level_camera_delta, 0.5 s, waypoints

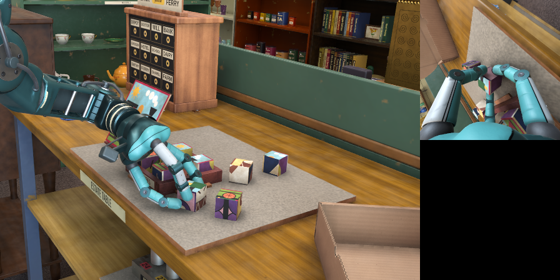R -32 368 775, 63 71 -32, -32 61 72, 40, tips 0 -15 153, 13 8 153, -47 27 153. Base. Camera 406, 1 33 95, 100 -4 0

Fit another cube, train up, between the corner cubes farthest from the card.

R500476499500499504499t500501500i499500500m500500500 B500500500
